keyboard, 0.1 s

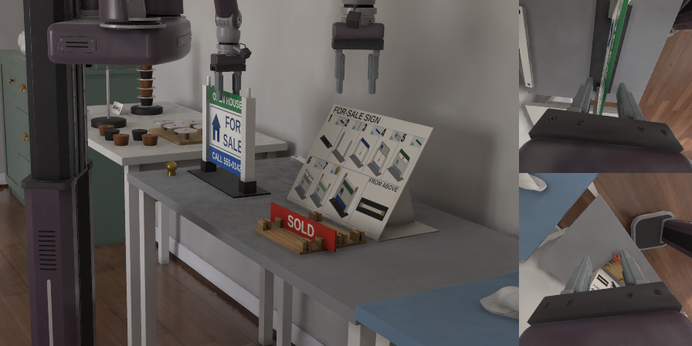R 189 198 1583, 1 100 0, -100 1 2, 51. L -89 336 2426, 0 100 0, -90 0 -44, 44. Base. Camera 602, 0 23 97, 100 -2 0

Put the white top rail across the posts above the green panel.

L> d2 r11 z7
